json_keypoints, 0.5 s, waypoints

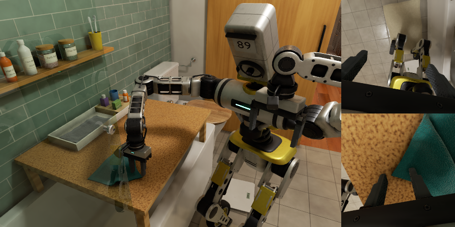R 467 -238 33, 8 3 -100, 36 -93 0, 41. L 260 176 315, 0 0 -100, 0 -100 0, 110. Base. Camera 816 389 689, -57 -66 -49, -74 67 -4
{"right": {"points": [457.2, -241.7, 152.8, 455.7, -209.1, 33.4, 477.9, -266.3, 33.2]}, "left": {"points": [259.3, 175.7, 434.7, 259.5, 110.7, 314.7, 259.5, 240.7, 314.7]}, "base": [0.0, 0.0, 0.000]}

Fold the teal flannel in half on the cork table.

{"right": {"points": [456.9, -241.3, 133.4, 455.9, -208.9, 13.8, 478.5, -265.9, 13.9]}, "left": {"points": [259.3, 176.0, 434.5, 259.6, 111.1, 314.5, 259.5, 241.1, 314.6]}}
